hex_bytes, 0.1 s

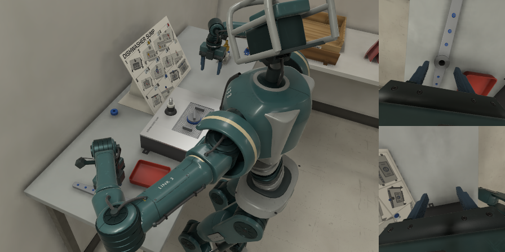R 144 782 1198, 0 100 0, 92 0 -39, 68. L -203 863 571, 0 100 0, 32 0 95, 62. Base. Camera 913, 4 69 72, 100 -6 0

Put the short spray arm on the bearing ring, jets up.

8008008008008008006147FF7FF83A80080080070A800800800
